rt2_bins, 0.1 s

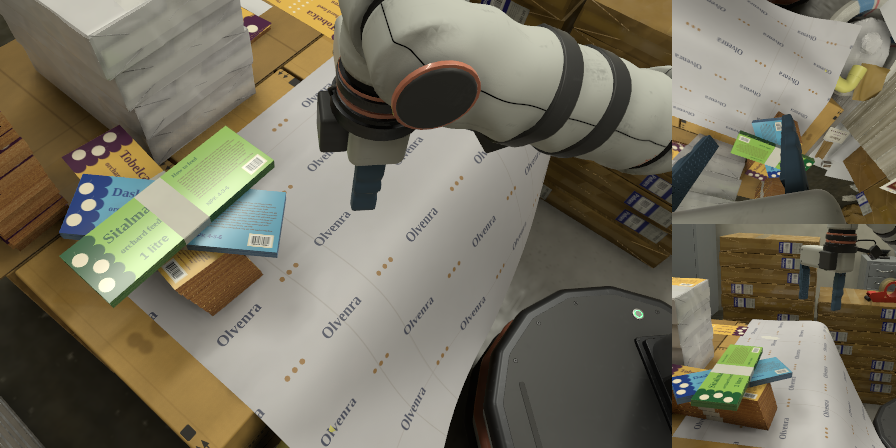R 497 -145 743, 0 0 -100, 0 100 0, 96. Camera 569 122 1137, -10 -51 -85, -99 10 5

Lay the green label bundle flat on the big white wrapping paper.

0 130 126 129 128 126 132 0
